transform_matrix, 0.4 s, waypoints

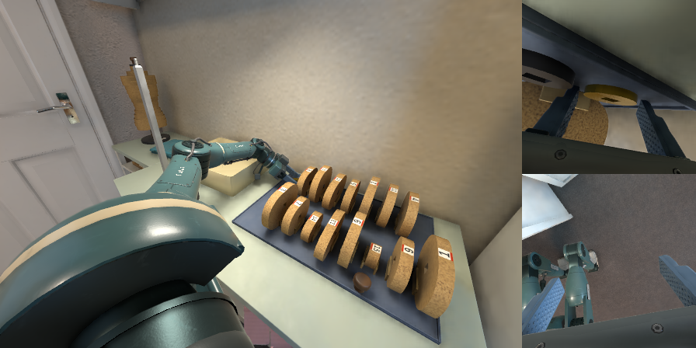R 300 -358 222, 0 0 -100, 0 -100 0, 110. L 560 532 21, 60 -52 -61, 66 76 0, 67. Base. Head 56 30. Camera 80 75 421, 49 72 -50, 83 -56 0
right matrix: 1.000 -0.001 0.000 0.300 -0.001 -1.000 -0.001 -0.358 0.000 0.001 -1.000 0.222; gripper: 0.110
left matrix: -0.461 0.656 0.598 0.560 0.400 0.755 -0.519 0.532 -0.792 0.000 -0.610 0.021; gripper: 0.067
base: 0.000 0.000 0.000
head: 0.975 0.522

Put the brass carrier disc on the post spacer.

right matrix: 1.000 -0.001 -0.001 0.300 -0.001 -1.000 -0.001 -0.358 -0.001 0.001 -1.000 0.222
left matrix: -0.461 0.656 0.598 0.559 0.401 0.755 -0.519 0.533 -0.792 0.000 -0.611 0.020; gripper: 0.051
